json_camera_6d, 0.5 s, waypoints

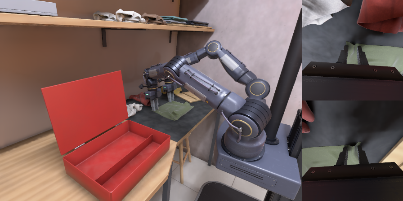R 146 -4 1228, 14 96 25, 62 -28 73, 25. L 27 50 1087, 13 96 25, 62 -28 73, 23. Base. Camera 471, 2 -93 -38
{"right": {"position": [0.146, -0.004, 1.228], "rotation": [-0.771, -0.056, 0.634, 0.621, -0.285, 0.730], "gripper": 0.025}, "left": {"position": [0.027, 0.050, 1.087], "rotation": [-0.772, -0.057, 0.633, 0.621, -0.279, 0.733], "gripper": 0.023}, "base": [0.000, 0.000, 0.000]}

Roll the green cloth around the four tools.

{"right": {"position": [0.142, 0.001, 1.224], "rotation": [-0.770, -0.056, 0.635, 0.622, -0.282, 0.730], "gripper": 0.015}, "left": {"position": [0.031, 0.050, 1.091], "rotation": [-0.774, -0.053, 0.631, 0.618, -0.280, 0.734], "gripper": 0.014}, "base": [0.000, 0.000, 0.000]}
